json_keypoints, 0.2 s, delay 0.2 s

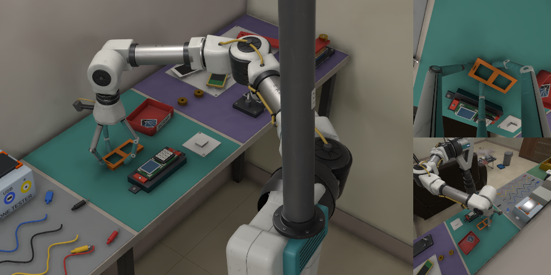R 671 -288 11, 0 0 -100, -11 -99 0, 54, tips 0 -31 199, 31 17 199, -31 17 199. Camera -267 786 1248, 40 -66 -63, -85 -53 2
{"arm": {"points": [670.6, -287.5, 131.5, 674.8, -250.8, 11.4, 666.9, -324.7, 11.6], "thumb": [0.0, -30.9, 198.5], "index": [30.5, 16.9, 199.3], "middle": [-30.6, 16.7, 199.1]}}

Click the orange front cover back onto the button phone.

{"arm": {"points": [663.4, -287.7, 158.1, 666.6, -258.7, 38.0, 660.3, -316.9, 38.1], "thumb": [0.0, -22.4, 196.7], "index": [15.2, 9.4, 195.9], "middle": [-15.0, 9.1, 195.2]}}
